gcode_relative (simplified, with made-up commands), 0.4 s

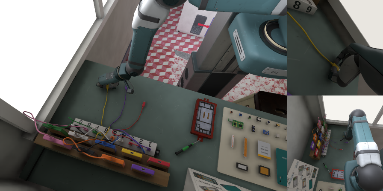R -3 -546 796, -10 -9 -99, -1 -100 9, 2, tips 17 33 105, 18 58 107, 7 44 72. Base. Camera 437 -427 1599, -45 7 -89, 1 100 7

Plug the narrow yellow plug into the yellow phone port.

G91 G1 X0.0 Y0.0 Z0.0 A0.0 B0.0 C0.0 S0.5
M100 (middle) 0.1 0.1 -2.6
